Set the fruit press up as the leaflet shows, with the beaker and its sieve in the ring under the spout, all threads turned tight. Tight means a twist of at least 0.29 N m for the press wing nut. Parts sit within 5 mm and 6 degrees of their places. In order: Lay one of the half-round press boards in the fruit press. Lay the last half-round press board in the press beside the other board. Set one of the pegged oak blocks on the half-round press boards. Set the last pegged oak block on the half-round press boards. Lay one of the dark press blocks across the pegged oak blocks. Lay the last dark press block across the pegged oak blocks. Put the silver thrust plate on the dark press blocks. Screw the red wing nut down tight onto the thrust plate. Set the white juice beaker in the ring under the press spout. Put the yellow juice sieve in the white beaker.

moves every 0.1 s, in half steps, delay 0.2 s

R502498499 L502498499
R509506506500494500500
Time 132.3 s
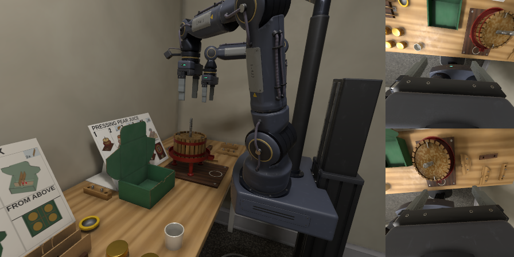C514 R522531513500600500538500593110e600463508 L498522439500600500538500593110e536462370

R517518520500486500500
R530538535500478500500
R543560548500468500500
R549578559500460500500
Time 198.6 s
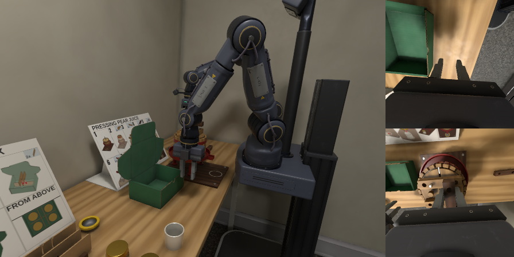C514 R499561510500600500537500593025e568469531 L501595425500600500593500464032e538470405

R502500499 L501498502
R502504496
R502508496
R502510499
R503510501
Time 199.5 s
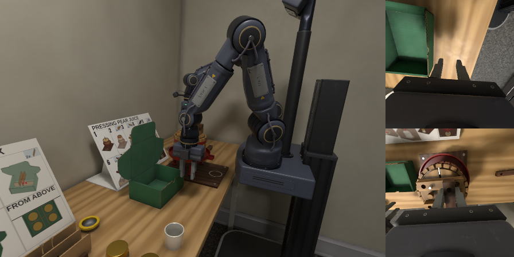C514 R499564509500600500537500593025e566470531 L501595426500600500593500464032e537470405

R503510501
R503498501
hold
hold
hold
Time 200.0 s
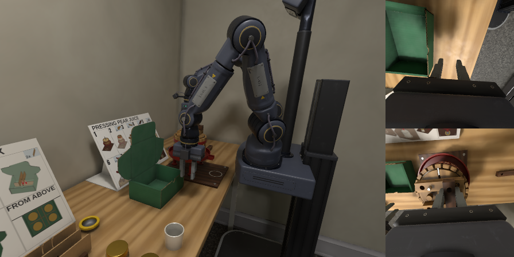C514 R499565509500600500537500593025e566471531 L501595426500600500593499464032e537470405

hold
hold
R501498502500500500510
R501498502498500501507
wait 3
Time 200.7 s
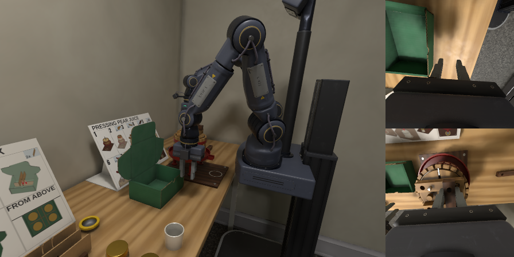C514 R499565509499600500537501593026e566471531 L501595426500600500593499464032e537470405

hold
hold
hold
R503472501500498500500
R502444503500492500500
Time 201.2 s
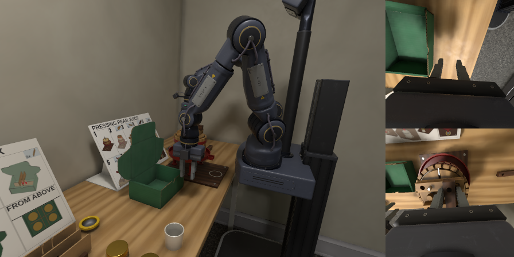C514 R499565509499600499537501593032e566471531 L501595426500600500593500464032e537470405

R505444516500478500500
R512462537502462499500
R531492570501448497500
R549518595499440498500
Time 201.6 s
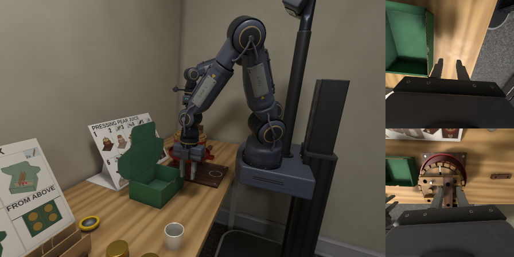C514 R500555513500600500521500598032e570468535 L501595426500600500593500464032e537470405

R557540604500436500500
R557556596501436502511
R552570588500436500500
R548584586500434500500
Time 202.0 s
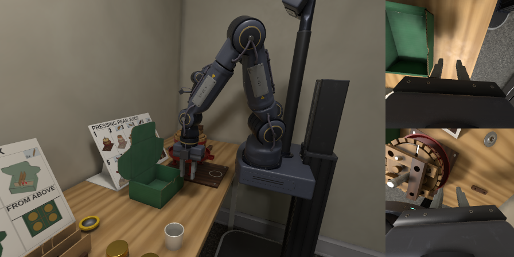C514 R511563533500600500474500597032e578467548 L501595426500600500593499464032e537470405

R545590581500434500500
R544592576500436500500
R544592576501440502500
R544586579501444502500
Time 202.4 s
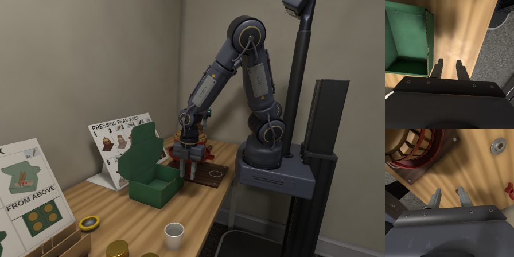C514 R521583551500600499432501573043e578471559 L501595426500600500593500464032e537470405

R544578576502452499500
R543574574502460499500
R533568559501472502500
R525564543501482502500
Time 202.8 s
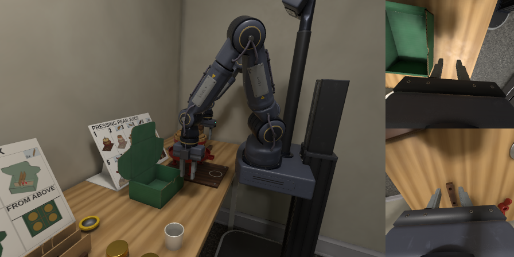C514 R530601568501600500410501543043e575479570 L501595426500600500593500464032e537470405

R513552525
R505540511500496500500
R502522503
hold
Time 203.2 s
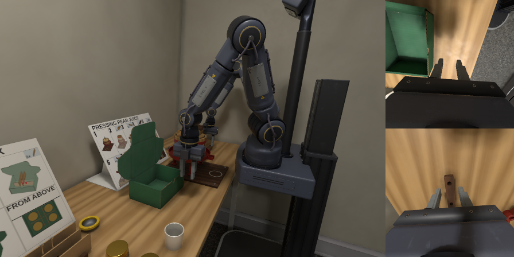C514 R534613574500600500406500535043e571486576 L501595426500600499593500464032e537470405

hold
hold
R502498499
hold
R501498497
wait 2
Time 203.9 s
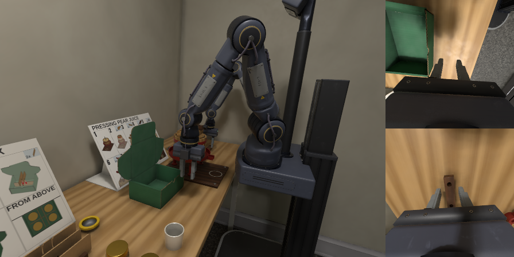C514 R534614574500600500406500534043e570486576 L501595426500600499593500464032e537470405

hold
R501514497
R502530496501500502500
R501532497
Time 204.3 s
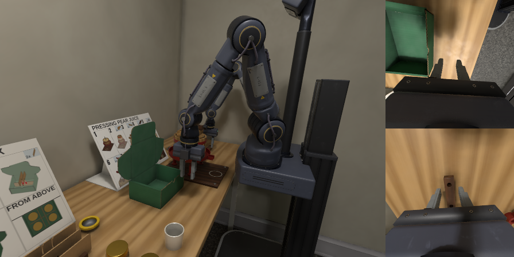C514 R534615574500600500406500535043e569487576 L501595426500600499593500464032e537470405

R502526499500500500460
R503514501500500500460
R503506501501500502460
hold
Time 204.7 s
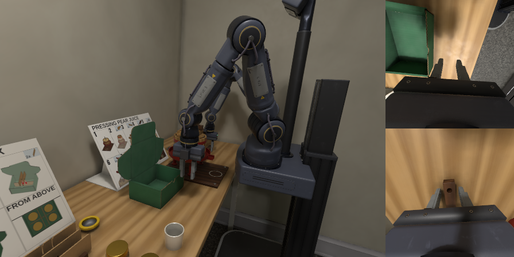C514 R534621573500600500406500534043e565491576 L501595426500600499593499464032e537470405

R500498500500500500460
R500498500
hold
hold
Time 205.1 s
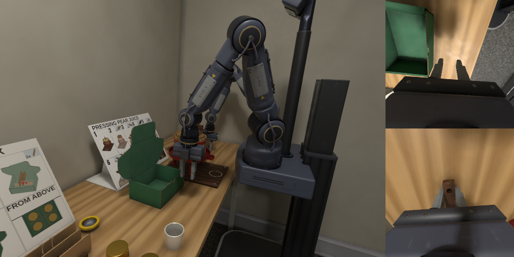C514 R534622573500600500406499534025e565491576 L501595426500600499593500464032e537470405

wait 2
R499472491500504500500
R493442481500508500500
R481422460500514500500
R471412440500520500500
R465408427500526500500
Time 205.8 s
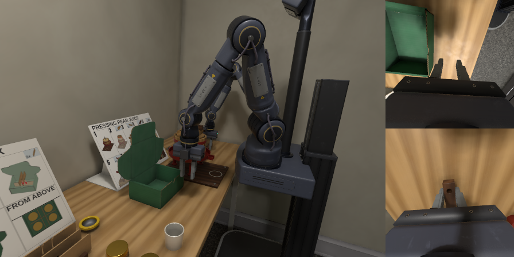C514 R532613571500600501408499539025e569484572 L501595426500600499593499464032e537470405

R461408418499530498500
R461410418499534498500
R459408417498538501500
R461408421498540501500
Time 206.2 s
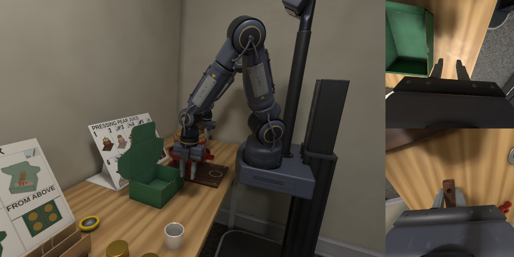C514 R524593554500600501418500557025e574473560 L501595426500600499593499464032e537470405

R463406424500542500500
R463404428500546500500
R464400426500550500500
R464402426500552500500
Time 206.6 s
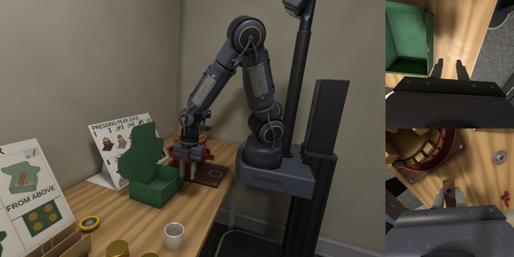C514 R514573537500600501440499580025e577468550 L501595426500600499593499464032e537470405

R465410423498554501500
R461426413497554499500
R459440407499554498500
R457456399500556500500
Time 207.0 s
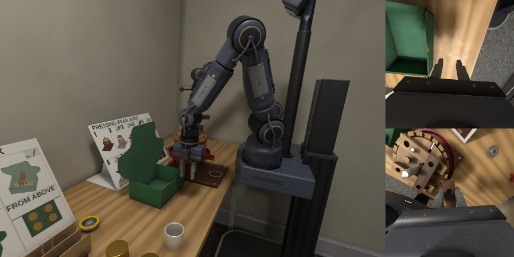C514 R506552520499600500476500597025e575466540 L501595426500600499593500464032e537470405

R459474403501554502500
R467502426501550502500
R477528457498544501500
R490552488498530501500
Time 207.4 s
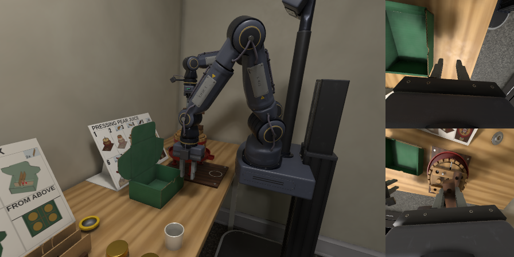C514 R496544499500600501517499598025e566470526 L501595426500600499593500464032e537470405

R499566506498518501500
R504560507
R503544505
R502522503
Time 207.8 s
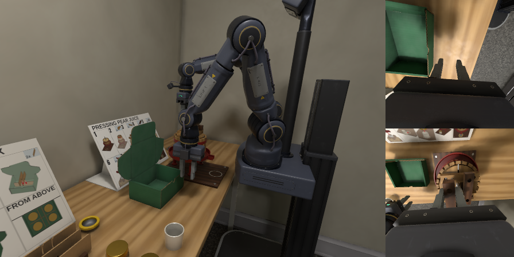C514 R494556496500600500537500593025e562473523 L501595426500600500593500464032e537470405

R504506502500500500500
hold
hold
hold
